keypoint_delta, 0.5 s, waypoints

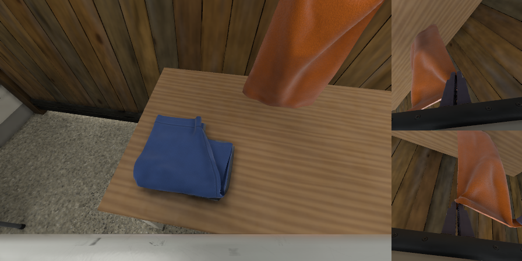R 398 56 401, -3 58 81, -100 0 -4, 5. L 181 55 447, 28 71 64, -65 -35 68, 3. Base. Head 0 55. Camera 1317, 0 82 58, 100 0 0

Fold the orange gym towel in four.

R500466499495499499504499500 L499465499503502497497499503
